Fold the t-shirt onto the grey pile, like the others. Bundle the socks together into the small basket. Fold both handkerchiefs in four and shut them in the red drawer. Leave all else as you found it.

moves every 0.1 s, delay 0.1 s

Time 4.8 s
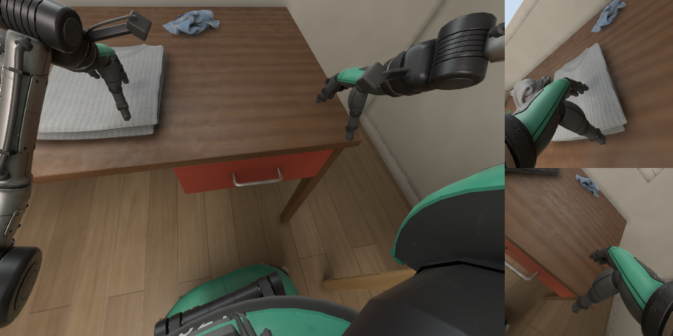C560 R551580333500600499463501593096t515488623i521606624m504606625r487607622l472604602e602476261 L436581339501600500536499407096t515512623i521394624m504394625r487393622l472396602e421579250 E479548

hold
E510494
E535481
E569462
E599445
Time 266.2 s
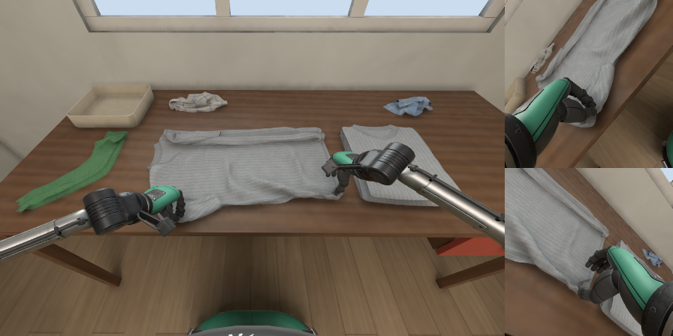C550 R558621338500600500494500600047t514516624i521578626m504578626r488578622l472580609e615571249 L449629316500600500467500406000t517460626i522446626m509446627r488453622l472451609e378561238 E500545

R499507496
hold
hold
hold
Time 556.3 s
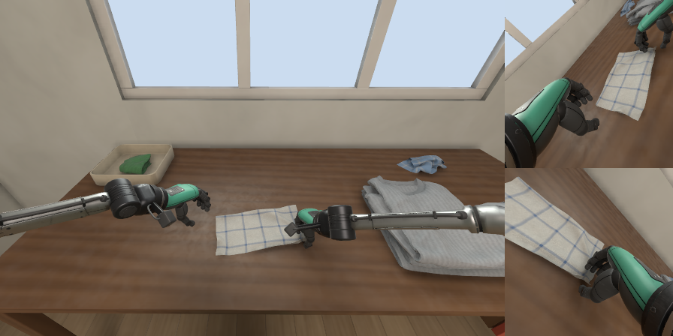C537 R538637345500600500483500599036t515521624i521572625m504572625r487572621l472574609e604543281 L462615348517598513444521420040t515481624i521426625m504426626r487426622l472424609e383548264 E500532

R500504500
R500505500
R500505500
R500503500
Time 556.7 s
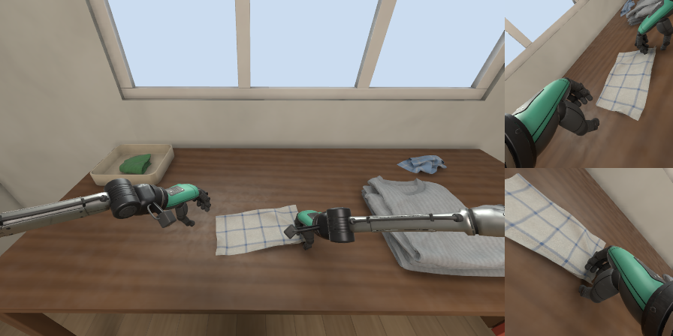C537 R538639345500600500483500599036t515521624i521572625m504572625r487572621l472574609e603544282 L462615348517598513444521420040t515481624i521426625m504426626r487426622l472424609e383548264 E500532

R500500499t500501500
hold
hold
Ri501501500
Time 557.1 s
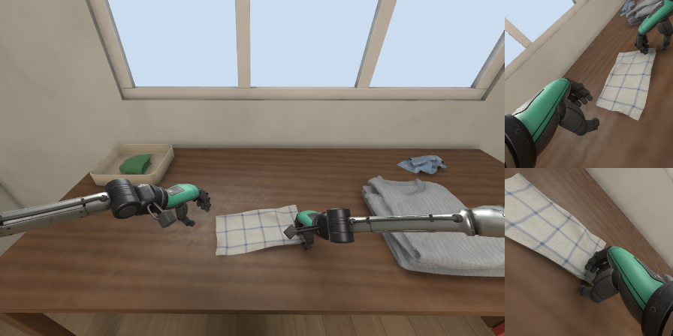C537 R538639345500600500483500598036t515521624i521571625m504572625r487572621l472574609e603544282 L462615348517598513444521420040t515481624i521426625m504426626r487426622l472424609e383548264 E500532

hold
hold
Rt501501500
Rt501501501
R500501500
Ri499500500
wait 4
Rt500506499i500497500m500497500r500496500l500496500
Rt500507499i500491500m500492500r500491500l500491500
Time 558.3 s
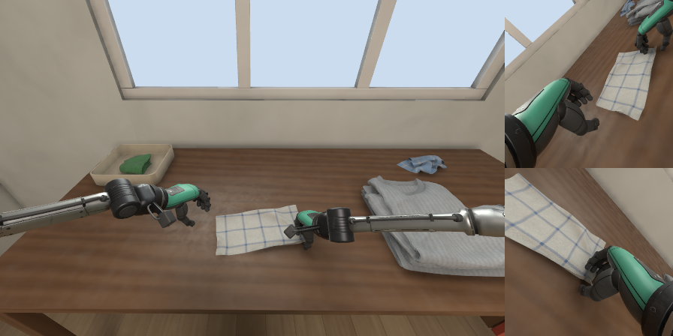C537 R538639345500600500483500599035t515522625i521572625m504572625r487572621l472574609e603544282 L462615348517598514444521420040t515481624i521426625m504426626r487426622l472424609e383548264 E500532

Ri500490500m500490500r500495500l500495500
Rt500505500i500495500m500496500r500495500l500495500
Rt500504500i500496500m500496500r500497500l500497500
Rt500504500
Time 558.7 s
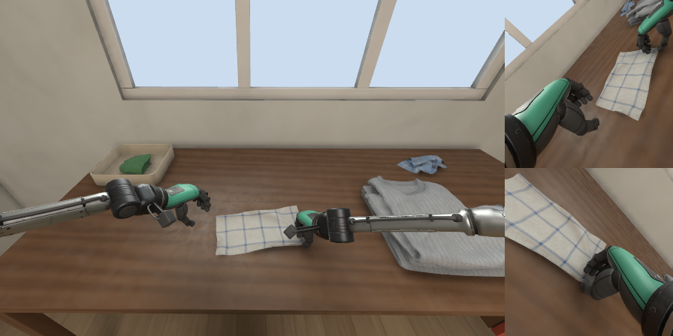C537 R538639345500600500483500599021t515527624i521563625m504564625r487565621l472567609e603544282 L462615348517598514444521420040t515481624i521426625m504426626r487426622l472424609e383548264 E500532

Rt501502500i500499500m500500501r500496500l500496500
Rt501508498i500496499m500499500r500494500l500494500
Rt501514496i500493498m500497499r500494500
Rt501515496i500492498
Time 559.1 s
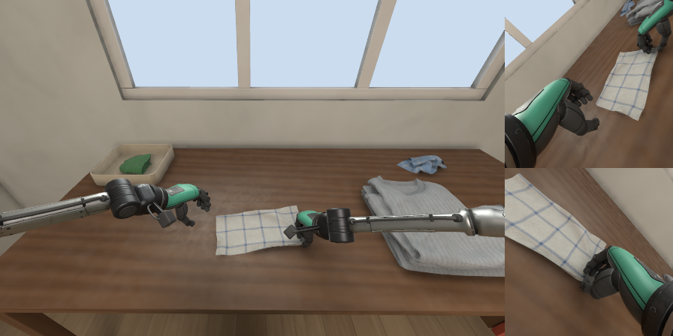C537 R538639345500600500483500599014t515532624i521560625m504562625r487559622l472561609e603544282 L462615348517598514444521420040t515481624i521426625m504426626r487426622l472424609e383548264 E500532

Rt501509497m500497499l501498500
Rt501503500i500498500r500499500
Rt500499501i500500501m500499500r500498500l500498500
R500501500t500497502m500500501l500498500
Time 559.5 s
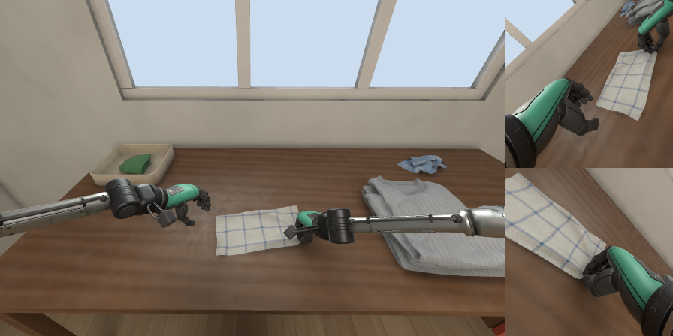C537 R538640345500600500483500599001t515541622i521555624m504559624r487556622l473558609e603544282 L462615348517598513444521420040t515481624i521426625m504426626r487426622l472424609e383548264 E500532

Rt500497501m500500501r500498500l500498500
Rt500497501i500501500m500499501r500498500l500498500
Rr500498500l500498500
Rt500498501
Ri500501501
Rt500498501
